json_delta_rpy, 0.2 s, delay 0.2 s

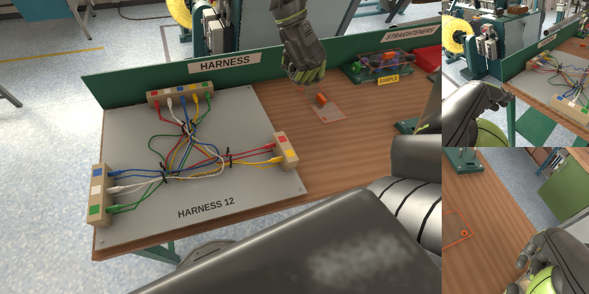R 398 -362 162, 13 -5 -99, -93 -35 -11, 10, tips 18 29 106, 17 65 108, 7 43 74, -10 40 66, -22 40 59. L 394 456 258, -34 -51 -79, -77 64 -8, 96, tips 15 12 123, 21 -106 124, 4 -106 125, -13 -107 122, -28 -104 102. Base. Head -23 57. Camera 86 -27 486, 51 -21 -84, -39 -92 0

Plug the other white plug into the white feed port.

{"right": {"position": {"x": -0.2, "y": -0.4, "z": -0.3}}}
